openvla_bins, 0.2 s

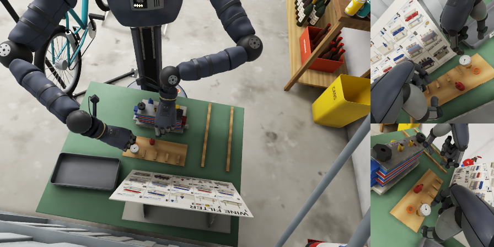R -239 72 886, -7 43 90, 100 6 5, 30, tips 15 15 125, 15 78 125, 6 44 74, -10 40 66, -21 39 60. L -95 17 894, -8 44 89, 13 -88 45, 18, tips 17 -24 106, 17 -70 108, 7 -44 75, -10 -40 66, -22 -39 60. Camera 1751, 8 -43 -90

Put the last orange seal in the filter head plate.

141 135 134 131 116 103 82 128 128 128 128 128 128 128 128 128 128 128 128 128 128 128 128 128 128 128 128 128 48 128 128 128 128 128 128 128 128 128 128 128 128 128 128 128
